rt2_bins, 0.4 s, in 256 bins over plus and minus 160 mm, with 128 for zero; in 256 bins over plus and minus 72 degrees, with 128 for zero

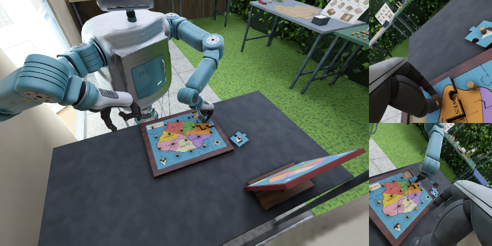R 444 -320 309, 0 0 -100, 27 96 0, 40, tips 16 9 124, 15 84 126, 6 44 74. L 485 47 51, -1 -1 -100, -18 -98 1, 0, tips 16 -37 124, 16 -60 125, 7 -44 68. Base. Camera 796 -450 677, -45 49 -75, 74 67 -1

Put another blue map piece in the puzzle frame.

0 128 128 128 128 128 128 148 128 128 128 128 128 128 128 128 128 128 128 120 128 128 128 255 128 128 128 128 128 128 128 128 128 128 128 128
